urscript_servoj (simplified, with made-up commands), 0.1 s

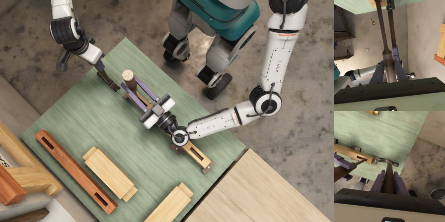R joints 91 25 -93 78 -84 89 42, 516 -115 209, -7 3 -100, 20 -98 -4, 33. L joints 41 33 -59 68 -20 68 69, 483 18 222, -4 -99 16, 100 -3 1, 34. Torso joints 385. Base. Camera 612 318 1144, -15 -14 -98, -69 72 0
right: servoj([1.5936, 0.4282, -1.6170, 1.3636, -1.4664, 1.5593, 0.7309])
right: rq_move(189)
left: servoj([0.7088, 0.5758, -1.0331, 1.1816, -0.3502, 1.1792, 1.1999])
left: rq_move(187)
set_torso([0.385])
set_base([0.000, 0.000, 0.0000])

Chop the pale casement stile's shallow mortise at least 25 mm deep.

right: servoj([1.5985, 0.3998, -1.6323, 1.3453, -1.4794, 1.5789, 0.7338])
right: rq_move(147)
left: servoj([0.7078, 0.5765, -1.0377, 1.1749, -0.3577, 1.1767, 1.1990])
left: rq_move(207)
set_base([0.000, 0.000, 0.0003])
